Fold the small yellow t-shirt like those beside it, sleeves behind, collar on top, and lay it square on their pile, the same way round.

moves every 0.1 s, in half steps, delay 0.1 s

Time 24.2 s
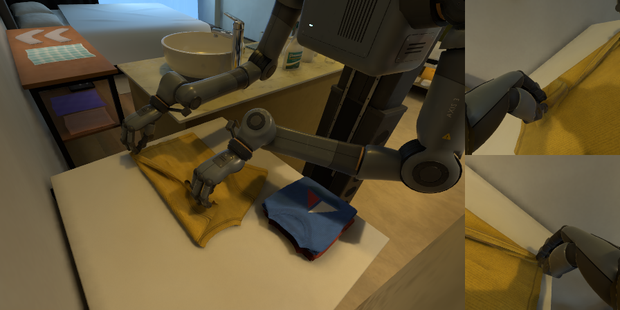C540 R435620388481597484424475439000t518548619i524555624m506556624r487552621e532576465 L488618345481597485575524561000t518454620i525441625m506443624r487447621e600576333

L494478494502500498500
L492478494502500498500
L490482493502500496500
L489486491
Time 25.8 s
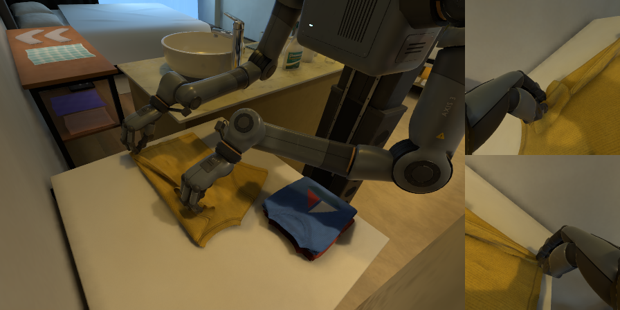C540 R435620388481597484424475439000t518548619i524555624m506556624r487552621e532576465 L483619341487598489577517562000t518454620i525441625m506443624r487447621e595575332

hold
hold
L502500502
L506500504
L508500506500500502500
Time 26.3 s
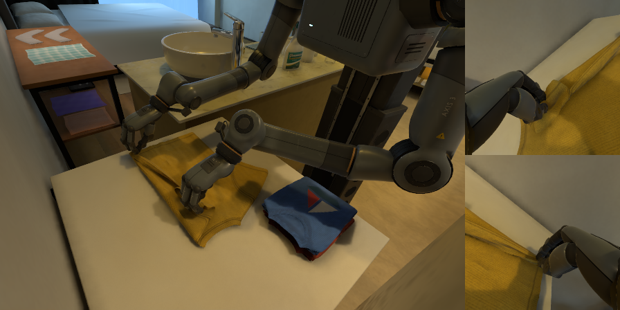C540 R435620388481597484424475439000t518548619i524555624m506556624r487552621e532576465 L484619342487599489577517562000t518454620i525441625m506443624r487447621e595576332

L510498507
L509498509498500502500
L509498509498500502500e508498494
L509500509498500502500
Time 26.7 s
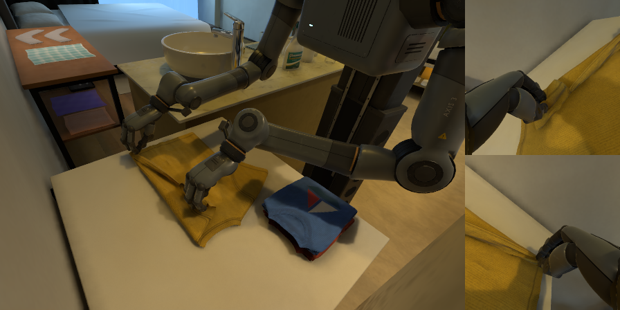C540 R435620388481597484424475439000t518548619i524555624m506556624r487552621e532576465 L486619343485598488576519562000t518454620i525441625m506443624r487447621e597576332

L509500509498500502500
L510500507500500502500
L508500504
L504500502
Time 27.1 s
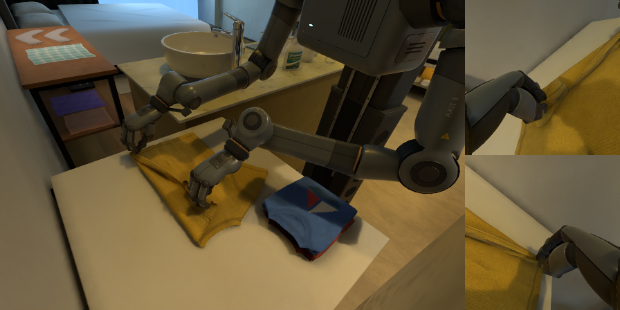C540 R435620388481597484424475439000t518548619i524555624m506556624r487552621e532576465 L488619345484598487576520561000t518454620i525441625m506443624r487447621e599575332

hold
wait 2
R502500502t502513494i499489495m500494498r500501500 Lt502484493i499516494m500507497
R504500502502500500500t501503499i500495498m500498499r500504500 L502500502498500500500t501495498i499509496m500503498r500497500
R504500502502500498500t500490503i500502500m500503500r499507500 L504500504t500508502i500502499m500499500r499493500
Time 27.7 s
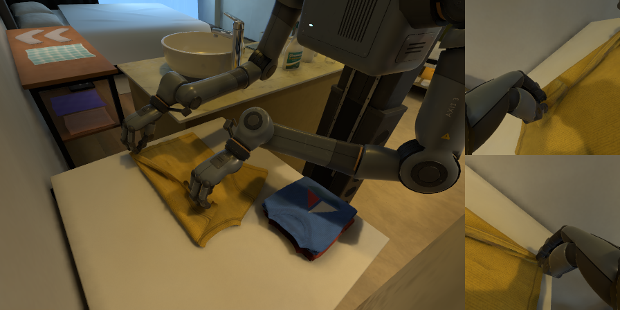C540 R435620388481597485424476439000t518548620i524556624m506556624r487554621e532576466 L488619345484598487576521561000t518455620i525440625m506442624r487447621e599576332

R506500502502500496500t499486504i500504501m500504501r499507500 L506502504502500498500t499512503i500499500m500497500r499493500
R506500502502500496500t499481504i501506501m500507501r499507500 L506502504t499516503i500496500m500494500r499492500
R508500504504500496500t499490502i500504501m500504501r500503500 L506502504502500498500i500497500m500496500r500496500
R510500505504500496500t500493500i501506500m500505500r500505500 L508502506502500496500t500508501i500495500m500495500r500495500
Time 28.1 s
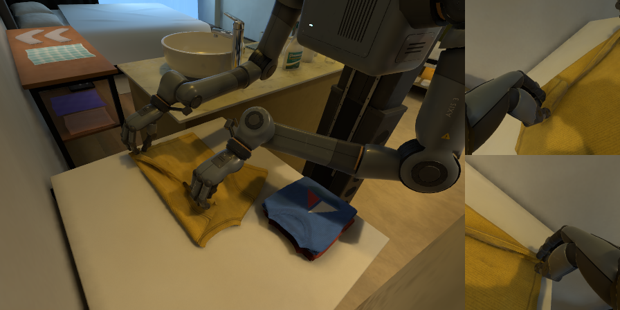C540 R436620389483598486424478439012t517532624i525561625m506562625r486562621e532575466 L489619346485598488576519562013t517468623i525439625m506438624r486438621e600576333

R510500505t500499500i500502500m500501500r500502500 L509502509t500502500i500498500m500498500r500498500
R512500507502500496500t500495500i501506500m500505500r499506500 L511502509502500498500t500503500i500495500m500495500r500495500
R513498509502500496500t500498500i500502500m500502500r500502500 L513502509502500496500t500501500i500498500m500498500r500497500
R513498509502500496500t500495500i501505500m500505500r500505500 L513502511502500496500t500505500i500495500m500495500r500495500
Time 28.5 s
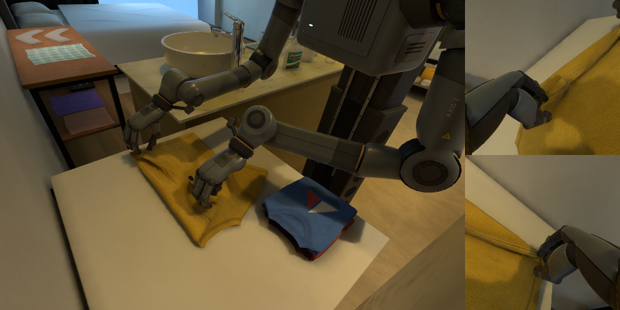C540 R439620390486598489423482438022t517528624i525566625m506566625r486566621e533575467 L491619347487599489577517562022t517473624i525434625m506434624r486434621e601576334

R515500509504500496500 L513500513502500496500
R517500511504500496500m500503500 L515500513502500498500t500503500
R517500511502500496500 L515500513502500498500
R517500511502500496500 L517502513502500496500
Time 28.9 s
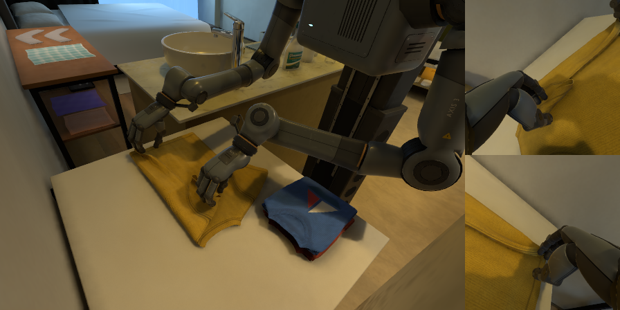C540 R443620393489599491423486438029t517524624i526570625m506570625r485570621e535575469 L495620351490599491577514562030t517476624i526430625m506430624r485430621e603576335

R517500511502500496500 L515500513504500496500
R515500511504500496500 L515500511
R513500509504500496500 L515500511502500498500
R512500507502500496500 L513500509502500496500
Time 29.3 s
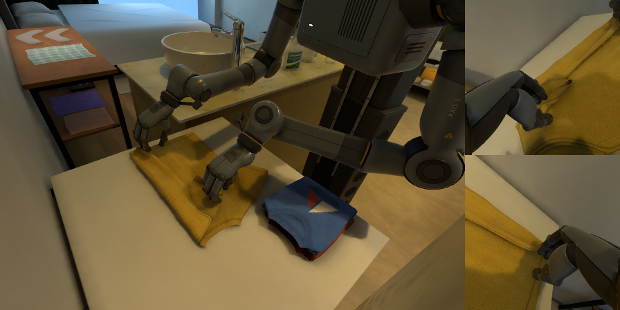C540 R446620395491599493423489438029t517524624i526570625m506570625r485570621e536575471 L498620353491599493577511562030t517476624i526430625m506430624r485430621e605576336

R510500507502500496500 L508500508502500496500
R506500504 L504500504
hold
hold
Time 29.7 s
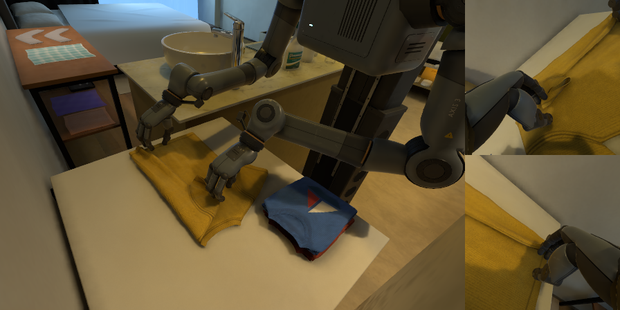C540 R448620396493600495422491438029t517524624i526570625m506570625r485570621e537575472 L500620354493600494578509562030t517476624i526430625m506430624r485430621e606576337

hold
R502496502 L502496502
R506492504 L506492504t500501500i500499500m500499500r500499500
R510488507502500498500 L509488509502500498500e504498496
R511484509 L513484511i500499500r500498500e504498496
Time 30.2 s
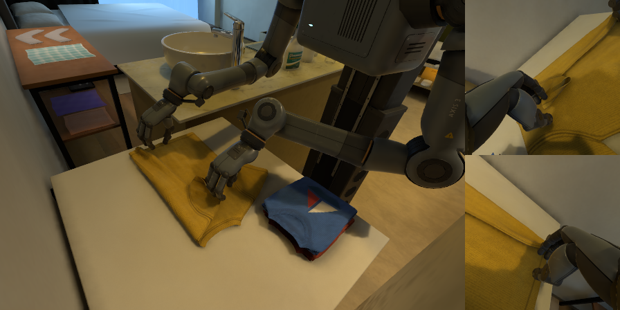C540 R449619397493600495422491438029t517524624i526570625m506570625r485570621e538575473 L500618355493600494578509563031t517477624i526430625m506429624r485430621e606576337

R515482513502500496500 L517480513502500498500t500501500i500499500r500499500
R519484517 L521482515502500496500t500502500i500499500m500499500r500499500
R521488519502498496500 L523486517i500499500
R521492517t500499500i500501500m500501500r500501500 L525490520502500498500t500502500i500498500m500498500r500498500
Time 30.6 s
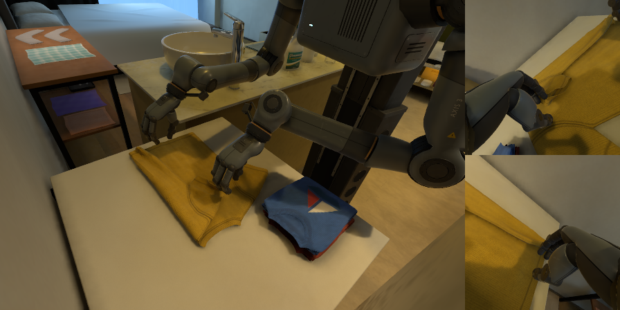C540 R452616400495600496422494437029t517524624i526570625m506570625r485570621e539575475 L504615358495600496578506563033t517478624i526428625m506428624r485428621e608576337

R523496519502500498500 L527494520502500498500r500499500
R525498520 L527496520502500498500m500498500r500498500
R527498520502500498500 L529498520502500498500t500501500i500499500m500499500r500499500
R527498522t500499500i500501500r500501500 L529500522t500502500i500499500m500499500r500498500
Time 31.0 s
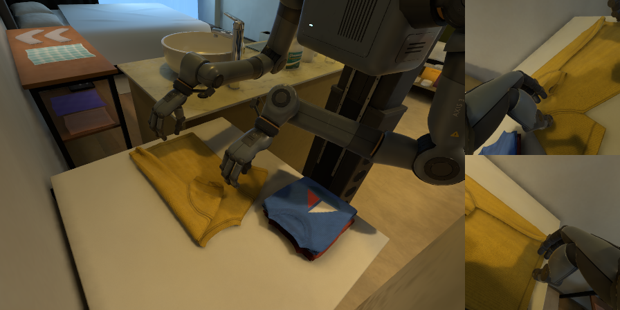C540 R457615404497600497422496437031t517523624i526571625m506571625r485571621e543574479 L510613362496600498578504563036t516479624i526427625m506426624r485426621e612576339

R527500524502500496500 L529500522500500498500i500499500r500499500
R527500522 L531500520500500496500i500499500m500499500r500499500
R525500520 L529500520502500496500e516498501
R525502522 L529502520
